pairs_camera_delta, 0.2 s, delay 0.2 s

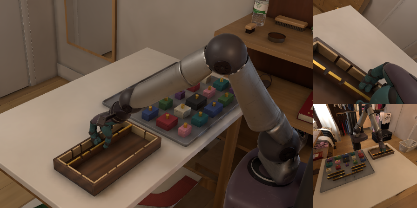R -182 129 1347, -6 85 53, -78 -37 50, 23, tips 15 29 124, 24 65 125, 6 68 126, -10 40 65, -22 39 59. Base. Camera 880, 6 -85 -53

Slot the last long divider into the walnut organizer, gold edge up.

position x=+0 y=-10 z=-7 rotation rx=+0.0 ry=+0.0 rz=+0.0 grip=-1 thumb thumb_x=+0 thumb_y=+0 thumb_z=+0 index index_x=+0 index_y=+0 index_z=+0 middle middle_x=+0 middle_y=-3 middle_z=-1 ring ring_x=+0 ring_y=+0 ring_z=+1 little little_x=+0 little_y=+0 little_z=+0 | base forward=+0 left=+0 turn_left=+0.0
